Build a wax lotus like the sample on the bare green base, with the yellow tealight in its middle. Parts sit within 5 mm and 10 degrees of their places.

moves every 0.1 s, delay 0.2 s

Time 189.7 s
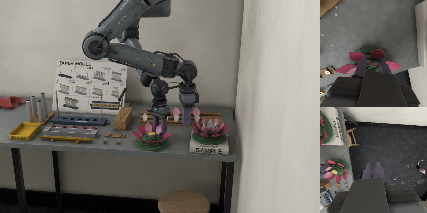C521 R528666643500600500512500401015e442585636 L503712727502600499576498434037e460602786

L499500501500500501506
hold
hold
hold
hold
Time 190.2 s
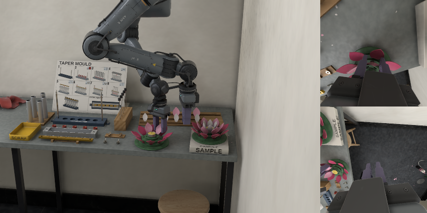C521 R528666643500600500512500401015e442585636 L503712727501600499575498434043e459602786

L500499500
L500492499
L500482501
L501472506e497492518
L501469513500499500500
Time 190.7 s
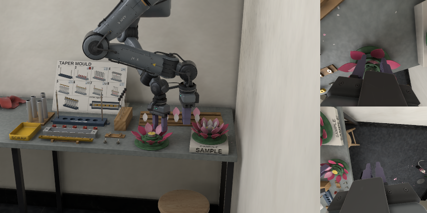C521 R528666643500600500512500401015e442585636 L503708727501600499576498434043e458601788

L501478531501495499500
L500490547501491498500
L498497555502487498500
L498499556502483497500e480477520
L500500555500480498500e481478515
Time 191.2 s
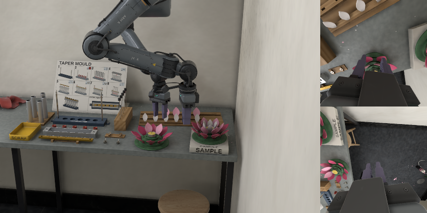C521 R528666643500600500512500401015e442584637 L502698749504600502585498447043e450592800

L505500556499478499500e481482507
L510501554498478501500e485490499
L514501551498480503500e492498495
L516501548498483504500e501505494
L515502542497487503500
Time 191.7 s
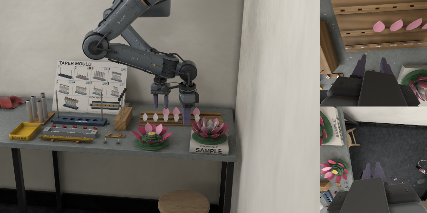C521 R528666643500600500512500401015e442584636 L506698776503600501598497481043e442584803

L510506535498491502500
L505510527499493501500
L502513515
L501513505
L500508500
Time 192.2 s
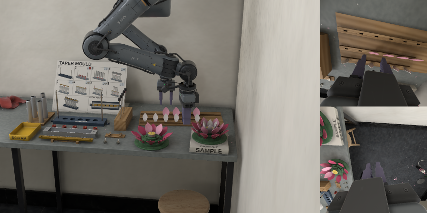C521 R528666643500600500512500401015e442584636 L511702793500600498600500498043e445588802

L500503500
hold
hold
L500509500
L499517500
